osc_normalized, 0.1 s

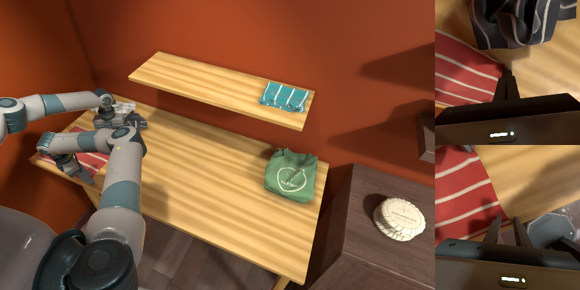R 519 213 17, 15 -13 -98, -69 -72 -1, 33. L 725 184 15, -15 -4 -99, 34 -94 -1, 2. Base. Camera -31 -462 983, 66 13 -74, 21 -98 2

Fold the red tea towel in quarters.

[0.000, 0.000, -0.006, 0.000, 0.000, 0.000, 0.48, 0.000, 0.000, 0.000, 0.000, 0.000, 0.000, 1.00, 0.000, 0.000, 0.000]
